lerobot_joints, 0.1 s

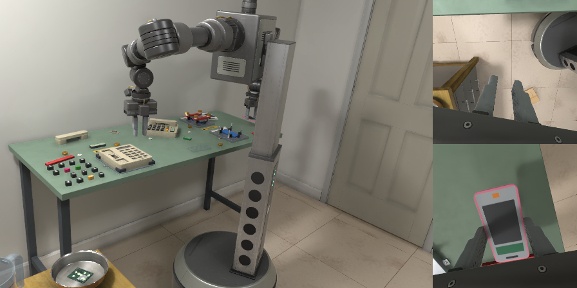R joints 37 92 -117 101 -10 -9 -55, 109 -620 67, 0 0 -100, -57 -82 0, 55. L joints 95 85 -117 133 -73 -15 -84, 279 470 237, 0 0 -100, -65 -76 0, 23. Torso joints 917. Base. Camera -369 1586 692, 28 -89 -35, -94 -33 10
{"right_j1.pos": 37.1, "right_j2.pos": 92.0, "right_j3.pos": -117.0, "right_j4.pos": 101.1, "right_j5.pos": -10.1, "right_j6.pos": -9.4, "right_j7.pos": -54.6, "right_grip.pos": 50, "left_j1.pos": 94.6, "left_j2.pos": 85.0, "left_j3.pos": -116.9, "left_j4.pos": 133.3, "left_j5.pos": -73.3, "left_j6.pos": -14.5, "left_j7.pos": -84.2, "left_grip.pos": 21, "t1.pos": 917.1, "forward.pos": 0.0, "left.pos": 0.0, "turn_left.pos": 0.0}

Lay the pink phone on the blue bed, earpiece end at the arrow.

{"right_j1.pos": 38.4, "right_j2.pos": 93.8, "right_j3.pos": -114.4, "right_j4.pos": 110.3, "right_j5.pos": -14.6, "right_j6.pos": -16.7, "right_j7.pos": -26.1, "right_grip.pos": 46, "left_j1.pos": 94.6, "left_j2.pos": 84.9, "left_j3.pos": -116.9, "left_j4.pos": 133.3, "left_j5.pos": -73.3, "left_j6.pos": -14.5, "left_j7.pos": -84.0, "left_grip.pos": 21, "t1.pos": 916.9, "forward.pos": 0.0, "left.pos": 0.0, "turn_left.pos": 0.0}
